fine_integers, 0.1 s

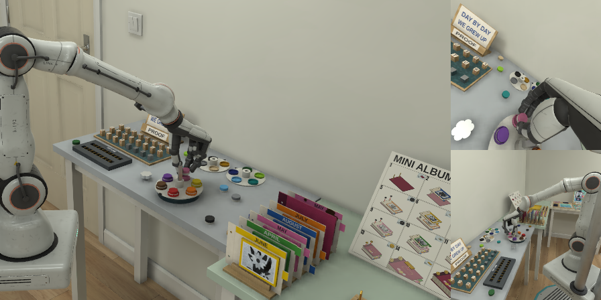R 518 231 869, 0 -1 -100, 82 58 0, 19, tips 21 45 177, 34 85 178, 9 87 178, -14 61 79, -31 60 72. Base. Camera 333 -1245 1595, 19 90 -40, 98 -17 8
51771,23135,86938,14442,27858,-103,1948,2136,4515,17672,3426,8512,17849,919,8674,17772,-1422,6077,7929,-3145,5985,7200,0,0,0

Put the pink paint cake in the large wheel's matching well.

51693,23131,86470,14441,27856,-104,497,2285,5426,17464,3313,7954,17675,907,8338,17653,-1439,6110,7886,-3092,5982,7202,0,3,0
